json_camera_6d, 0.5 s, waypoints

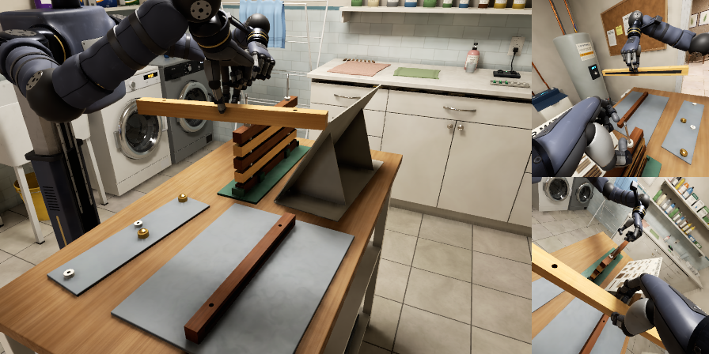R -80 -144 738, 1 89 46, 33 -44 84, 22, tips 15 32 123, 24 69 125, 6 69 124, -10 41 59, -21 38 54. L -55 -254 1031, -32 95 3, -41 -16 90, 19, tips 17 -23 106, 17 -70 108, 6 -44 74, -10 -40 66, -21 -39 60. Base. Camera 550, -1 -89 -46
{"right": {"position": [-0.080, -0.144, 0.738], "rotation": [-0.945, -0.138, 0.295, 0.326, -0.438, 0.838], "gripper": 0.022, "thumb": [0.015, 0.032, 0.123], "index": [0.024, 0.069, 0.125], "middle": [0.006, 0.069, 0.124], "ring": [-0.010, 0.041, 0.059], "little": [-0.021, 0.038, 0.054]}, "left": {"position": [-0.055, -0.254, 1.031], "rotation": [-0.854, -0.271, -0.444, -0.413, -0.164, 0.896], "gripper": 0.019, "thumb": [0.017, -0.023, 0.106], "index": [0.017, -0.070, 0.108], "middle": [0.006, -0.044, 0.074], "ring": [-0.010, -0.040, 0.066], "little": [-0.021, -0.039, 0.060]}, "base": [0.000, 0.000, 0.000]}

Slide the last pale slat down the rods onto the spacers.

{"right": {"position": [-0.108, -0.162, 0.776], "rotation": [-0.957, 0.139, -0.254, -0.290, -0.433, 0.853], "gripper": 0.007, "thumb": [0.020, 0.066, 0.107], "index": [0.022, 0.049, 0.119], "middle": [0.005, 0.053, 0.118], "ring": [-0.010, 0.041, 0.058], "little": [-0.021, 0.038, 0.054]}, "left": {"position": [-0.057, -0.255, 1.032], "rotation": [-0.855, -0.271, -0.443, -0.413, -0.164, 0.896], "gripper": 0.019, "thumb": [0.017, -0.023, 0.106], "index": [0.017, -0.070, 0.108], "middle": [0.006, -0.044, 0.075], "ring": [-0.010, -0.041, 0.065], "little": [-0.022, -0.039, 0.059]}, "base": [0.000, 0.000, -0.001]}
